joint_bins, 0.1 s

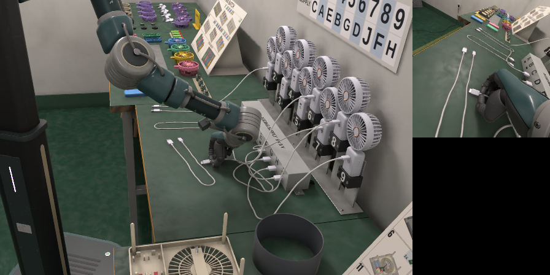R joints -37 28 52 56 89 -81 -101, 46 -519 794, -9 21 -97, 92 39 0, 0, tips 18 38 105, 20 51 106, 7 44 71, -10 40 63, -21 39 56. Torso joints 878. Base. Camera -937 -696 1470, 85 17 -51, 22 -97 4

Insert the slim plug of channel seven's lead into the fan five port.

126 127 129 132 128 127 130 0 127 125 131 127 130 131 128 128 128 128 128 128 128 127 127 128 128 128 128
